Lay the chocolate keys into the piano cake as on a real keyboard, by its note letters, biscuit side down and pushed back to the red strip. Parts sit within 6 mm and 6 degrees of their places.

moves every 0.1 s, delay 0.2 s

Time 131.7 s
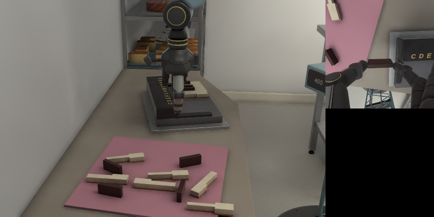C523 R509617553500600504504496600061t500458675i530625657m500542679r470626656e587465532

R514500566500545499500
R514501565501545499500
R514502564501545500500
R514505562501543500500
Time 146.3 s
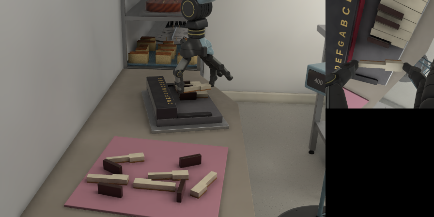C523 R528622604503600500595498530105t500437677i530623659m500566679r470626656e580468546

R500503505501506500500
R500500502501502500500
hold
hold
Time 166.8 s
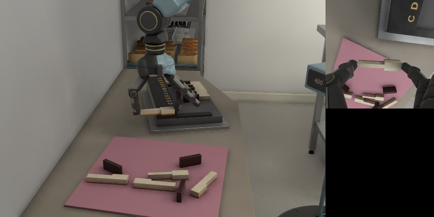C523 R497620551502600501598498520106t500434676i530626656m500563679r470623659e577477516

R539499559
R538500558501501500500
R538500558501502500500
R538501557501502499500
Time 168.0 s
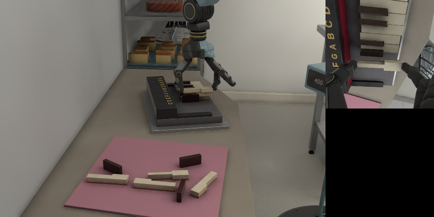C523 R530623602502600500599498516106t500434676i530626656m500563679r470623659e580468544

hold
hold
R500504498
R501510498499499499500
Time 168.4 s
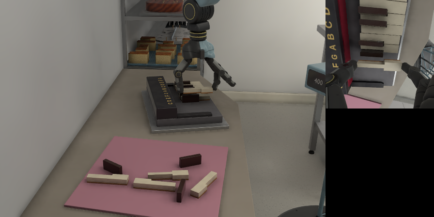C523 R530623602502600501599497516106t500434676i530626656m500563679r470623659e579468544

R501516499
R500518501
R500517503
R500514504
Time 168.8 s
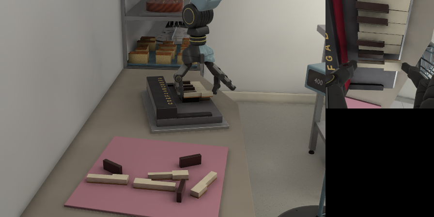C523 R530629602503600500599497517106t500434676i530626656m500563679r470623659e575471545

R499509505
R499505506
R499502505
R500501503e501499506
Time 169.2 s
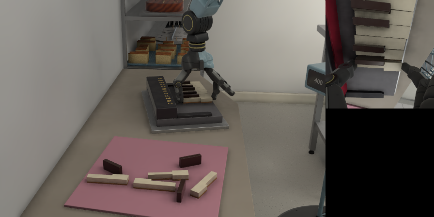C523 R530633603503600500599497516106t500434676i530626656m500563679r470623659e572474547

R500500501e502498505
Re501499502
hold
hold
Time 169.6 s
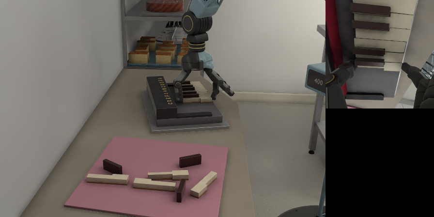C523 R530634604503600500599497516106t500434676i530626656m500563679r470623659e572474549

Rt500495500m500505500
Rt500493499m500507499
Rt500492499m500507499
Rm500506499
Rt500498500m500502500
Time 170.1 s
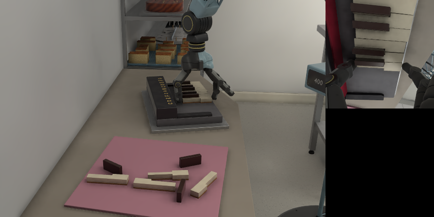C523 R530634604503600500599497516116t500429675i530626656m500568678r470623659e572474549

Rt500501501
Rt500502501
hold
hold
Rt500501500
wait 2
R500493500t500502500i500499501m500497500r500502498
R500484500t500505500m500493500
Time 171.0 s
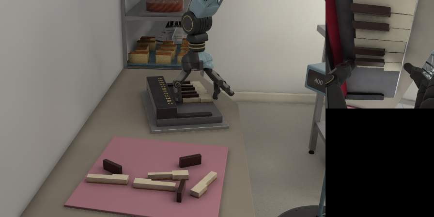C523 R530634605503600500599497516118t500429676i530626656m500571678r470623659e572474549

R500473496t500508500m500490500
R498468490500498500500t500510500m500489500
R496473478500495500500t500508500m500489500
R494484465500492500500t500506500m500489500
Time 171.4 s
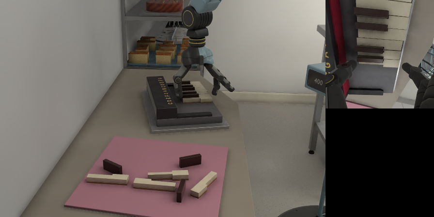C523 R529626604503600500599497517105t500434676i530625656m500563678r470622659e579469546

R492494450500488500500t500505500m500489500
R490498439500485499500t500507500m500495500
R489500433500485499500t500508500m500496500
R489500431500485500500t500509500m500498500
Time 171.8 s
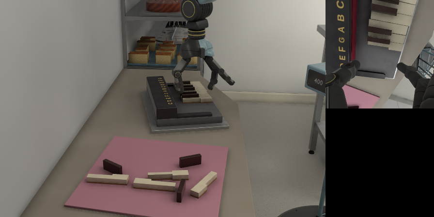C523 R527620587503600501595497530085t500441676i530625656m500550678r470622659e586465536

R489500431500484500500t500499500i500499501m500493499r500502498
R489500431500484500500t500501500m500499500r500503497
R489501431500484500500t500503500
R489500431499484500500m500497500r500503497
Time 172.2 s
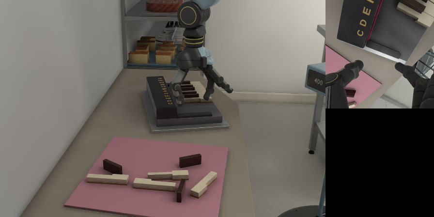C523 R523620562503600502587496549076t500448676i530625657m500547678r470622660e590465527

R489500431499484500500t500508500i500495504m500490499r500499500
R488500431499484500500t500502500i500500499m500501500r500503497
R489500431500484500500i500501499r500505496
R489500431500484500500r500509492
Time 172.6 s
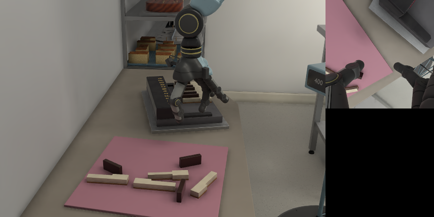C523 R518620529503600503572496570066t500452676i530622659m500541677r470619662e594467512

R489501431499484500500r500505496
R489504432499484500500t500499500
R489509432499484501500
R490516433499485500500r500501499e491521476
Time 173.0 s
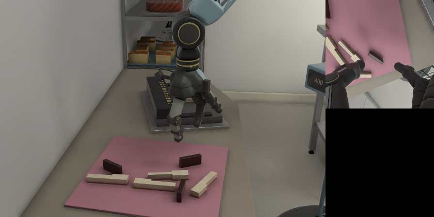C523 R513620500503600504553495585072t500452676i530625657m500547678r470625657e595472501

R490521441499487500500e488523477
R491523453499489501500e488523479
R495518467499492501500e491517485
R497512480499495501500
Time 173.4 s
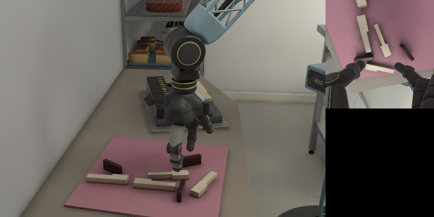C523 R509627474502600505534495594072t500451676i530624657m500547678r470623658e591482490

R498505492
hold
R500500501500500500500
R500500501
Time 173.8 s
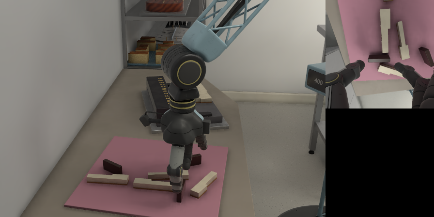C523 R508632466501600505528495596072t500451676i530624657m500547678r470623658e589485488

hold
R500500500
R500505501499499500500
R499510501
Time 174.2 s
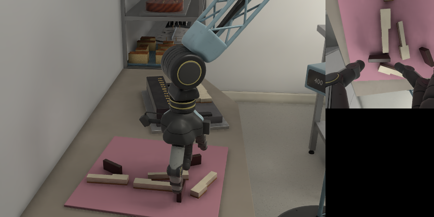C523 R508632466501600505528495596072t500451676i530624657m500547678r470623658e589485488

R499514501
R500515500500499500500
R500512500
R500508501
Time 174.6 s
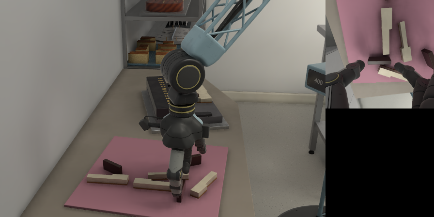C523 R508635466501600504527496596072t500451676i530624657m500547678r470623658e588487487

hold
hold
hold
R500500500t500506500i500502498m500494500
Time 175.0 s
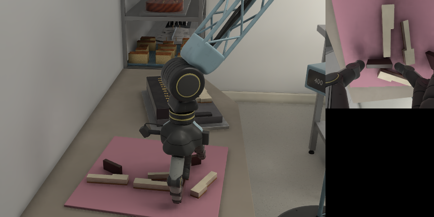C523 R508639466501600504527496596072t500451676i530624657m500547678r470623658e586489487

hold
hold
Rm500495500
Rt500503500m500495500
Rt500504499
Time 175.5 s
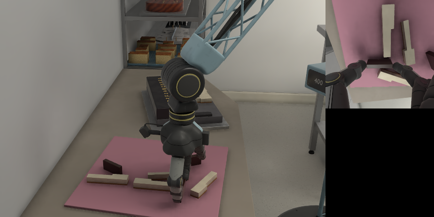C523 R508639466501600504527496596062t500456676i530626655m500541678r470623658e586489487

Rt500505499
Rt500506499
Rt500506499
Rt500506500
hold
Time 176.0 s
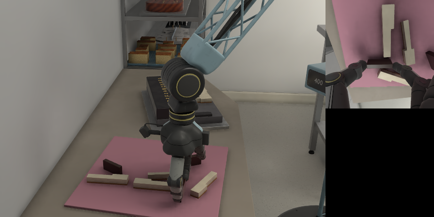C523 R508639466501600504527496596061t500457676i530626655m500541679r470623658e586489487

hold
R500493500
R500485500
R500471503500501500500
R501462508500502500500
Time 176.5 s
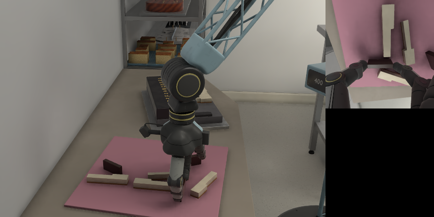C523 R508637466501600504527496596060t500459676i530626655m500542679r470623658e587487487

R503462519500505500500
R504470531500508500500
R505483546500512500500
R506493557500515500500
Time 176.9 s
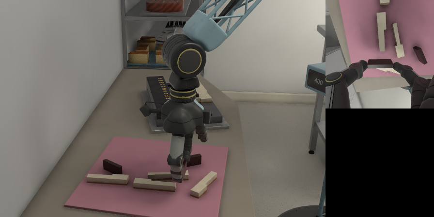C523 R509623472501600504532496595060t500459676i530626655m500542679r470623658e593478493

R508498564501517499500
R508499567501517499500
R508500568500517499500
R508500568500517500500
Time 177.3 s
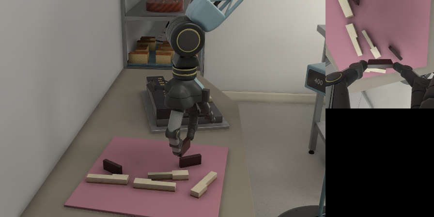C523 R511620496502600503552496586060t500459676i530626655m500542679r470623658e594472503

R508500567501518500500
R509499567501518500500
R508500568501517499500
R508500568501517499500
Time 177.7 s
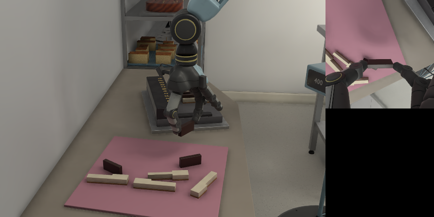C523 R515620524502600502572497570060t500459676i530626655m500542679r470623658e593468513

R508500568501518500500e491497526
R508499567501518500500
R509499568500517500500
R509500567500517500500
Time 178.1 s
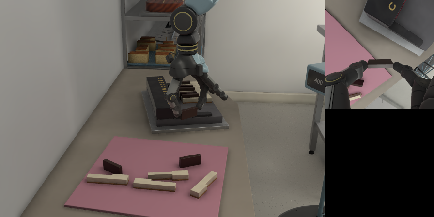C523 R518620549503600502585496552060t500459676i530626655m500542679r470623658e590467521

R509500567501517500500
R508501565501517499500
R507504556501515499500
R506506546501512500500
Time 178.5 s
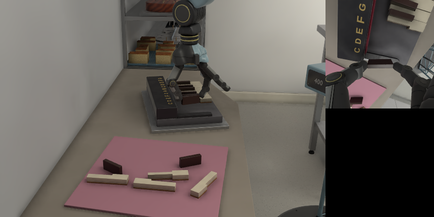C523 R522620581504600501597496526060t500459676i530626655m500542679r470623658e582468535

R505506532501508500500
R502504520500505500500
R501502508
R500500502501501500500
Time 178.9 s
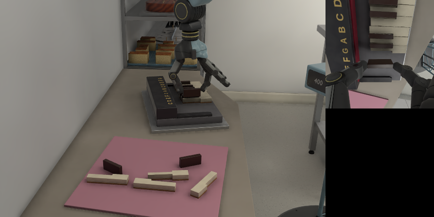C523 R524622598504600500599496510060t500459676i530626655m500542679r470623658e577471541

hold
R500500500
hold
hold
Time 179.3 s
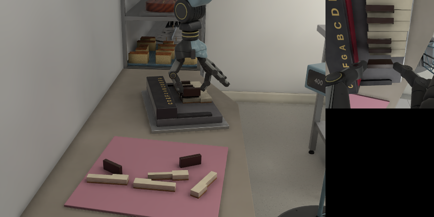C523 R524622599504600501600496508060t500459676i530626655m500542679r470623658e577471541

R501504499500500501500
R502509499
R502514499
R501515499
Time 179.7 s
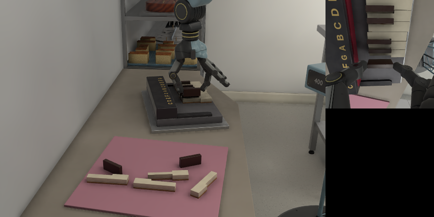C523 R524624599504600501600496508060t500459676i530626655m500542679r470623658e576472541

R500514499
R500510501
R500507501500500501500
hold
